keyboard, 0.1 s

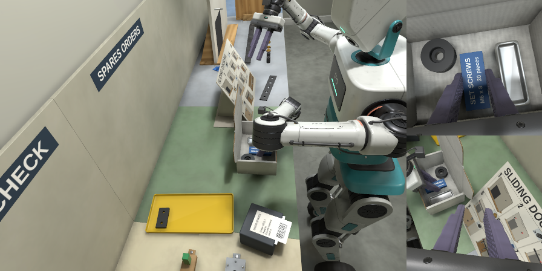R 142 569 1048, -43 78 -45, -72 0 69, 34. L 126 871 784, -40 91 7, 18 0 98, 39. Base. Camera 891, -10 69 72, 99 14 0

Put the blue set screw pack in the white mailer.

L> z15
